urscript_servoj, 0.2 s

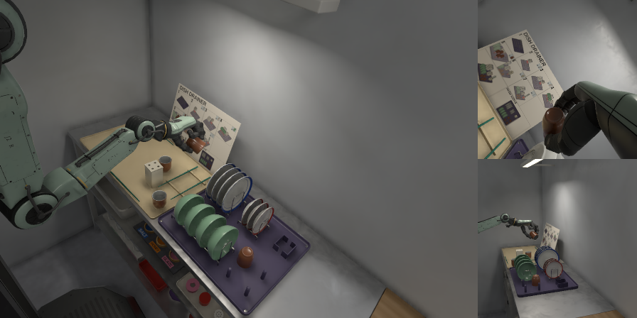R joints -13 -10 117 -15 -42 -8, 597 85 1062, 53 -21 -82, 83 35 44, 47, tips 20 22 149, 31 88 150, 8 88 150, -13 52 67. Torso joints 832. Base. Camera 60 -622 1729, 59 51 -63, 74 -65 16
servoj([-0.2349, -0.1660, 2.0379, -0.2546, -0.7272, -0.1346])
rq_move(151)
set_thumb([0.020, 0.022, 0.149])
set_index([0.031, 0.088, 0.150])
set_middle([0.008, 0.088, 0.150])
set_ring([-0.013, 0.052, 0.067])
set_torso([0.832])
set_base([0.000, 0.000, 0.0000])

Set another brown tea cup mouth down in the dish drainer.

servoj([-0.0707, -0.1468, 2.0347, -0.1175, -0.7307, -0.1365])
rq_move(184)
set_thumb([0.020, 0.033, 0.147])
set_index([0.031, 0.082, 0.149])
set_middle([0.008, 0.082, 0.149])
set_base([0.000, 0.000, 0.0005])
